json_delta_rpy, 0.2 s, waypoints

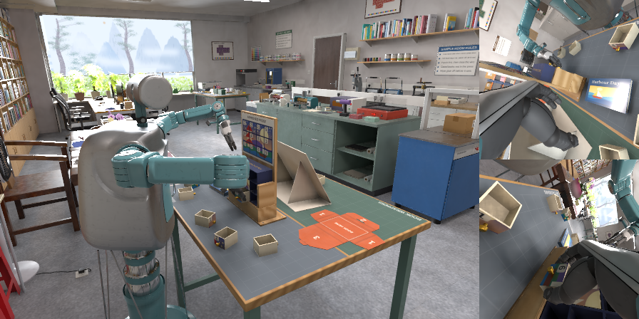R 433 44 95, 42 18 -89, -37 93 1, 48, tips 15 15 124, 21 78 126, 4 78 125. L 448 423 213, 35 1 -94, -1 100 0, 68, tips 15 -5 124, 21 -88 125, 4 -88 125. Base. Camera 278 -1112 628, 13 94 -30, 99 -14 -3

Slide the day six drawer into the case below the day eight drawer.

{"right": {"position": {"x": 3.0, "y": 1.6, "z": 0.3}, "rotation": {"roll": 0.1, "pitch": -0.1, "yaw": 0.0}, "grip": 0.35, "thumb": {"thumb_x": 2.0, "thumb_y": 19.4, "thumb_z": -3.1}, "index": {"index_x": -0.4, "index_y": -11.4, "index_z": -1.4}, "middle": {"middle_x": -0.3, "middle_y": -8.4, "middle_z": -1.8}}, "left": {"position": {"x": 0.0, "y": 0.1, "z": 0.0}, "grip": 0.72, "thumb": {"thumb_x": -0.3, "thumb_y": 0.8, "thumb_z": -0.1}, "index": {"index_x": -0.1, "index_y": 0.1, "index_z": 0.0}, "middle": {"middle_x": -0.1, "middle_y": -0.2, "middle_z": 0.0}}, "base": {"forward": -0.1, "left": -0.2, "turn_left": 0.0}}
